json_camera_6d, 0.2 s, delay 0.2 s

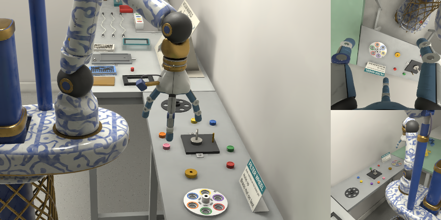R 15 31 1228, -5 91 41, 6 -40 91, 142, tips 0 -82 147, 71 41 147, -71 41 147. Base. Camera 817, 4 -90 -44
{"arm": {"position": [0.015, 0.031, 1.228], "rotation": [-0.997, -0.070, 0.034, 0.060, -0.405, 0.912], "gripper": 0.142, "thumb": [0.000, -0.082, 0.147], "index": [0.071, 0.041, 0.147], "middle": [-0.071, 0.041, 0.147]}, "base": [0.000, 0.000, 0.000]}

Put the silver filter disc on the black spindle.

{"arm": {"position": [0.021, 0.051, 1.231], "rotation": [-0.996, -0.072, 0.058, 0.083, -0.434, 0.897], "gripper": 0.142, "thumb": [0.000, -0.082, 0.147], "index": [0.071, 0.041, 0.147], "middle": [-0.071, 0.041, 0.147]}, "base": [0.000, 0.000, 0.000]}
